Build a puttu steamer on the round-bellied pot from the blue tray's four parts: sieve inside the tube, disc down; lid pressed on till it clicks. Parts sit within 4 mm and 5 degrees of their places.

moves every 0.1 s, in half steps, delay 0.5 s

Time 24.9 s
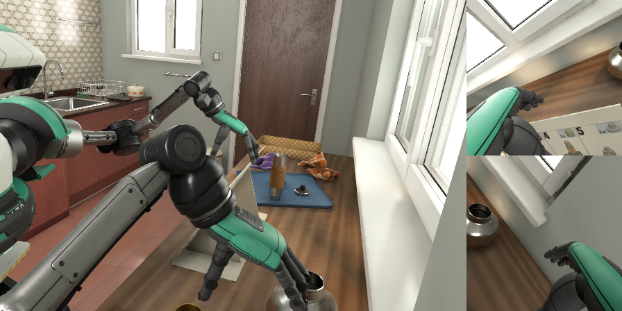C518 R513578343500600500600500506096t515488623i521606624m504606625r487607622l472604602e441570284 L507572473501600499400501494096t515512623i521394624m504394625r487393622l472396602e422574507

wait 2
Ri501500500r500489501l500498501
Ri502500500m501500500r500458494l502476507
Rm502500500r502436467l506446496
Rm502500500r503448447l507438468
Ri501500500r502475456l504461454
Rl502488462
hold
Rr500501495l501501494
R498492500r500500498l500500498e498490498 L498492500
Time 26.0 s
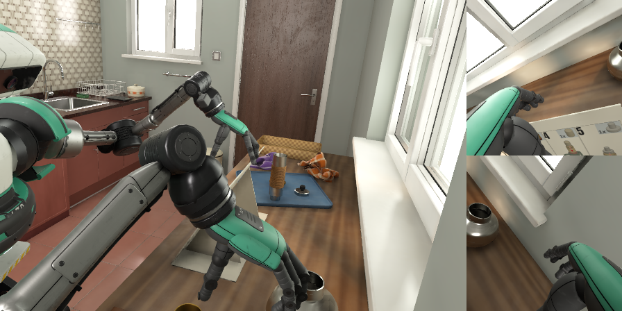C518 R513578343500600500600500506096t515488623i523605624m505606625r488551604l476564606e441570284 L507572473501600499400501494096t515512623i521394624m504394625r487393622l472396602e422574507

R498476500r500500498e493468497 L498476500e505492489
R498458500500500498500r500500498e489448495 L498456498500500498500e506482483
R498446498r500500498e488440498 L496448499e506470483
R498448498r500501499e490442501 L496450501e506466483
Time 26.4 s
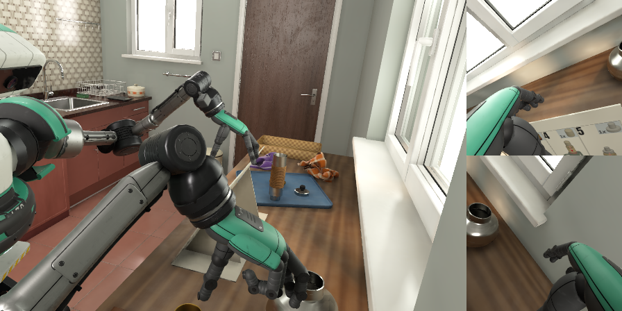C518 R513578343500600500600500506096t515488623i524605624m506606625r490539571l479539562e441570284 L507572473501600499400501494096t515512623i521394624m504394625r487393622l472396602e422574507

R498456500r500501499e492446501 L500456500e504468483
R502464502e492450501 L504464501e504470483
R504476501500500502500e490456499 L504476499e498476486
Re492474499 L502492500500500502500e499490490
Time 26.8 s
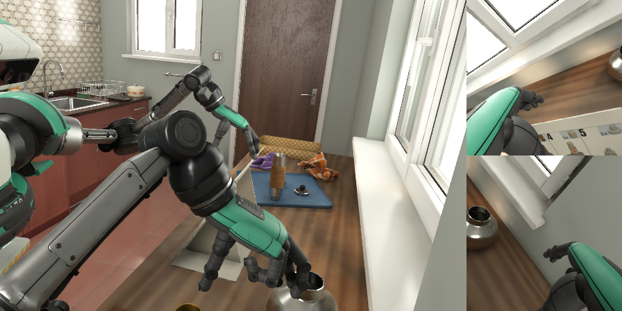C518 R513572343500600499600500506096t515488623i524605624m506606625r490539568l478539560e440564284 L507567473501600499400501494096t515512623i521394624m504394625r487393622l472396602e423572505

R500502500
hold
hold
hold
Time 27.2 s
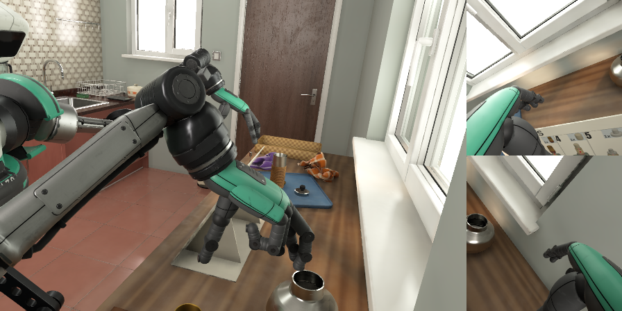C518 R513562343501600499600499506096t515488623i524605624m506606625r490540566l478539560e438551284 L506557473501600499400501494096t515512623i521394624m504394625r487393622l472396602e424565502

B500501501
B502509505
B504520510
B505525513
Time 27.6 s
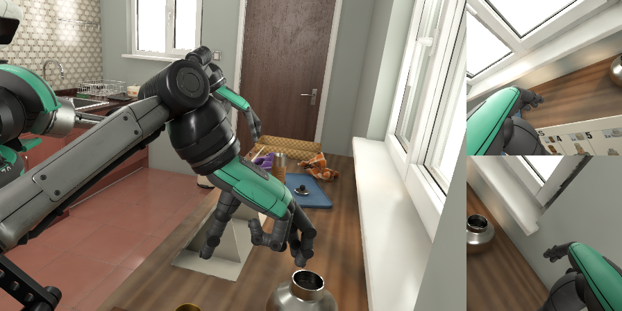C518 R513562343500600499600500506096t515488623i524605624m506606625r490540566l478539560e437548284 L506556473500600499400500494096t515512623i521394624m504394625r487393622l472396602e424563500

B504520511
hold
B500502501
B500501501
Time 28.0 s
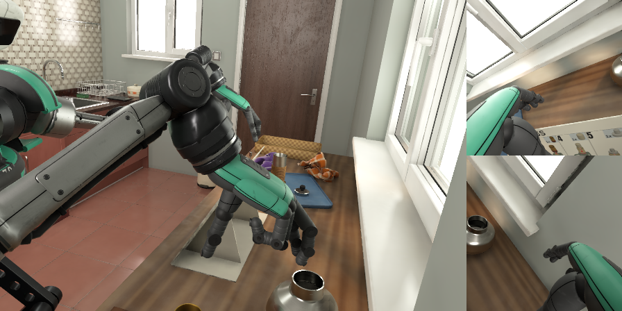C518 R513561345500600500600500507096t515488623i524605624m506606625r490540566l478539560e439548289 L506555475501600500400501493096t515512623i521394624m504394625r487393622l472396602e423563505

B500502501
B501503502
B501505503
B501506503
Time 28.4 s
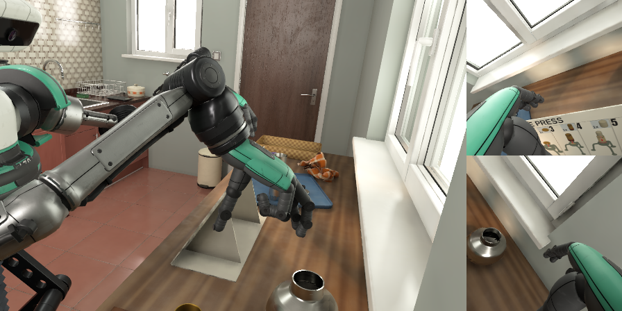C518 R516561360500600498600500509096t515488623i524605624m506606625r490540566l478539560e442548296 L505557490500600498400500490096t515512623i521394624m504394625r487393622l472396602e421563512

L499498496 B501506503
B502506503
B502507503
B501508504
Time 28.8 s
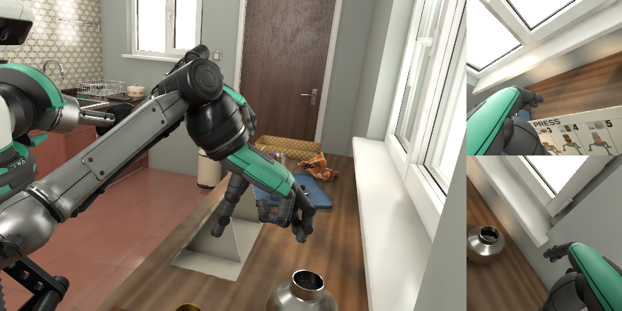C518 R516561357500600500600500509096t515488623i524605624m506606625r490540566l478539560e442548296 L504556487501600500401500490096t515512623i521394624m504394625r487393622l472396602e421563512

B501509505
B502509505
B502510505
B502510505
